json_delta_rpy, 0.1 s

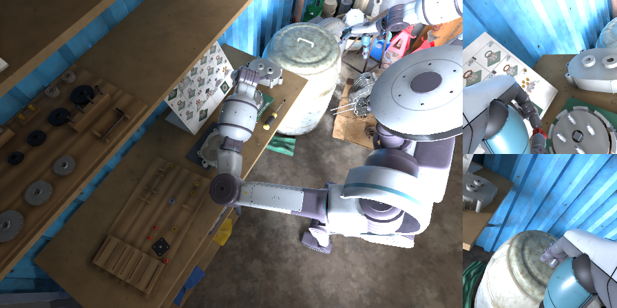R 299 -654 151, -1 0 -100, 94 -35 0, 119, tips 21 -14 152, 30 130 154, 6 130 155. L 710 -198 123, 1 0 -100, -76 64 0, 2, tips 24 -41 133, 27 -71 135, 9 -55 78. Base. Camera 324 556 1185, 23 -37 -90, -89 -44 -5

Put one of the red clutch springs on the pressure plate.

{"left": {"position": {"x": -1.6, "y": -4.3, "z": -2.8}, "rotation": {"roll": -0.2, "pitch": 0.0, "yaw": -0.2}, "grip": 0.00}}
